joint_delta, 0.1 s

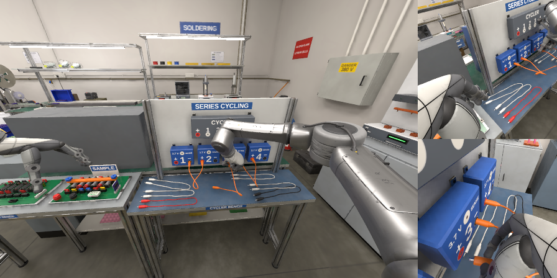R joints 90 44 -83 80 -112 90 -23, 730 -159 893, 44 22 -87, -2 -97 -26, 0, tips 18 39 122, 20 62 123, 7 48 68, -12 46 60. L joints 33 110 -19 118 125 -53 13, 513 401 1059, -12 -32 -94, -94 34 1, 104, tips 9 10 133, 25 -112 135, 6 -113 135, -11 -113 131. Torso joints 609. Base. Camera 147 -5 1339, 90 -7 -44, -8 -100 0

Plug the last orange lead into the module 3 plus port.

R501499500498499500502500t502515494i502486492m500500500r500500500 L500501500500501501499500 B500500500
